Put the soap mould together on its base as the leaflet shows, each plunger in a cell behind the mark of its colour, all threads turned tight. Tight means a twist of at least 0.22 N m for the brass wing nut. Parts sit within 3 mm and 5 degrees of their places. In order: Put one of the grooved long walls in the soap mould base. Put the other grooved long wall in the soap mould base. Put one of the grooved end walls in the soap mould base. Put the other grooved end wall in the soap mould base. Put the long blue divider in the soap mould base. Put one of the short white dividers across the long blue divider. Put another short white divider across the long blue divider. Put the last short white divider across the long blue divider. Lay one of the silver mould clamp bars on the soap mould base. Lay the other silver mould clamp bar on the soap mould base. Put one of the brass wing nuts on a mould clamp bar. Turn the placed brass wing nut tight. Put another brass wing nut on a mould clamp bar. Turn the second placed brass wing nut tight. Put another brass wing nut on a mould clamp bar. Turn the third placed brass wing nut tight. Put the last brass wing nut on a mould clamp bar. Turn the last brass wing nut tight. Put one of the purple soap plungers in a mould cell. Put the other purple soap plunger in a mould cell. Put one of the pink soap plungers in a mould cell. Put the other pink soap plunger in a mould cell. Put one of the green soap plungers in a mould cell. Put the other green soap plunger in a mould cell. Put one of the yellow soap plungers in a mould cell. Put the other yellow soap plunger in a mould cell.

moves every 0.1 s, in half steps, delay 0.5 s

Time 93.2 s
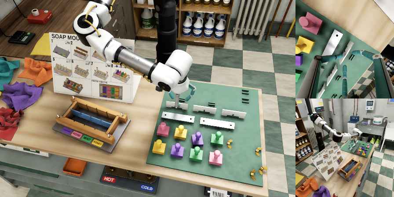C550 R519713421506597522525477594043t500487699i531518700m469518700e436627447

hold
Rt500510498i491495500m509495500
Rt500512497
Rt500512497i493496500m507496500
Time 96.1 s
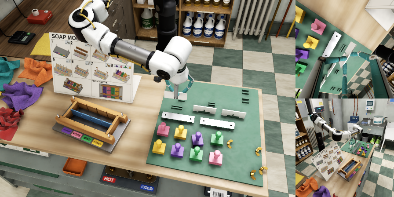C550 R516697421505598521521478595022t500502695i522513700m478513700e433621446

R333496493502436505500
R332496495504436506500
R332496495505436504500
R333496493507436505500
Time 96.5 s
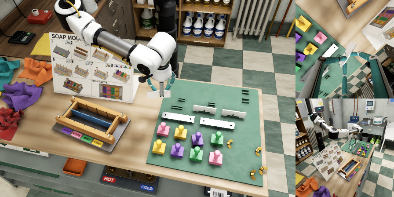C550 R496693420498598520496480598022t500502695i522513700m478513700e422610452

R332496495507436505500e468426549
R332496495508438506500
R335496494508438506500
R345504496510442507500
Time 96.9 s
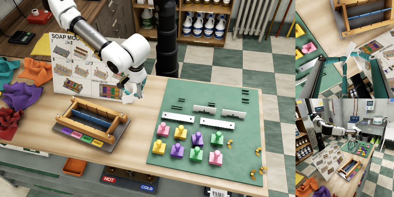C550 R469693419489598519463479591022t500502695i522513700m478513700e411596460

R362512497510448507500
R390522498508458506500
R420528498507468505500
R452530501
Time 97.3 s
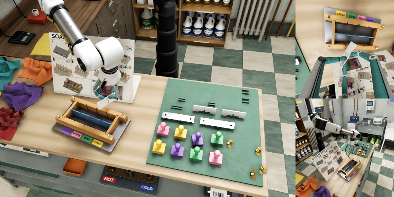C550 R438693417480596516432474569022t500502695i522513700m478513700e405580470

R475530502501490503500
R490524502
R497518503
hold
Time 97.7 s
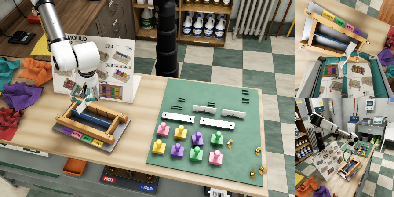C550 R418695416473595515418469549022t500502695i522513700m478513700e404576472

R501504503
hold
hold
hold
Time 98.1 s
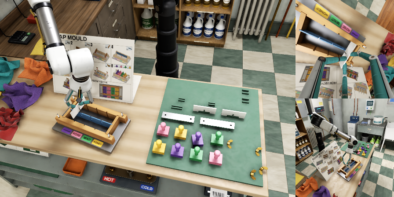C550 R412700416470594515415467541022t500502695i522513700m478513700e404577472

hold
hold
R503498503
hold
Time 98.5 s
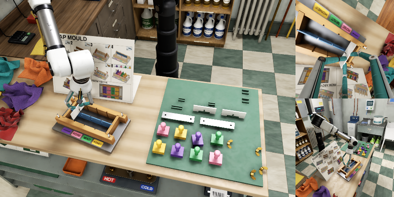C550 R411702416470594514415467541022t500502695i522513700m478513700e404578471

hold
R501498503499500497500
R500502504
R498504504
R500508504499500497500
R500512504
R500512504
R500514504
R501512503
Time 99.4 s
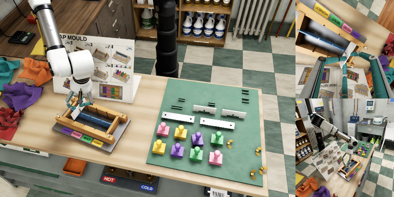C550 R412702416471595514415468541022t500502695i522513700m478513700e404578471

R501514503
R501496503
hold
Rt500504500i500498499m500498500
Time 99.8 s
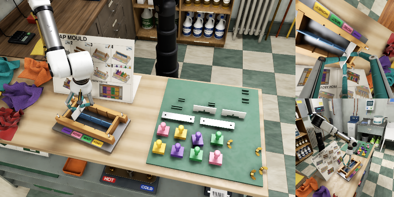C550 R411704416472595514414469541022t500502695i522513700m478513700e404578471

Rt500506500i500497498
Rt500506500i499495498m501496499
Rt500508498i499492498m502493499
R501496503t500510496i498489498m503491498
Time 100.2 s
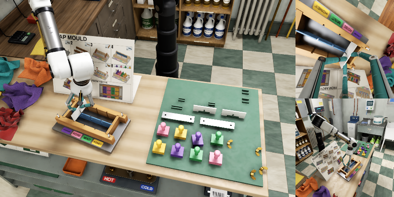C550 R411705416472595514414469541023t500503694i521514700m479513700e404579471

R501494503t500511494i497487497m503488497
R501490503
R501486503
R501484503t500504498i499498501m500498500
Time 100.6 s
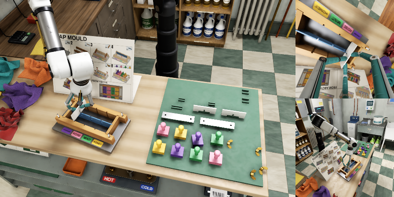C550 R411705416472595514414469541025t500503696i522515700m478515700e404579471

R501486503t500507497i498497501m501496500
Rt500510496i497495501m501495500
R501496503t500512494i497492499m502492499
R501500503t500513494i497490498m502490498
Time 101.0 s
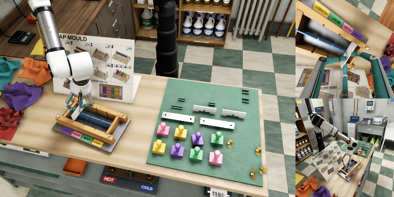C550 R411704416472595514414469541023t500503696i522514699m479514700e404578471

R501502503t500513493i499489497m503488497
R500502504
hold
hold
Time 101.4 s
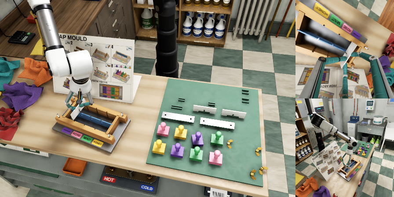C550 R411703416472595514414469541024t500503696i522515701m478515700e404577471

hold
hold
R503500503
R503504503499498502500
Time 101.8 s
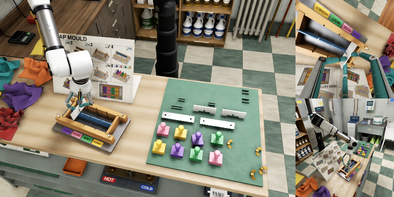C550 R411703416472595514414469541024t500504695i522514700m479514700e404578471

R504508502
R504510502
R501512503
R501512503
R501496503
hold
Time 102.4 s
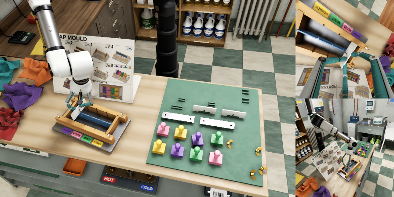C550 R411704416472595514414469541024t500504695i522514700m479514700e404578471

hold
hold
hold
hold
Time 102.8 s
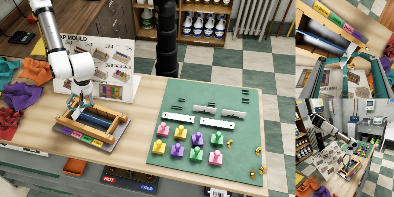C550 R412705416471595513414468540025t500504694i522515700m479515699e404579470

R500494504
R500492504
R500488504
R501486503
R501486503
hold
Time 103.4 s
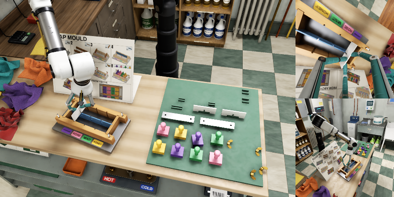C550 R412705416471595513414468540025t500504694i522515700m479514699e404579470

R501494503
R501500503
hold
R501502503
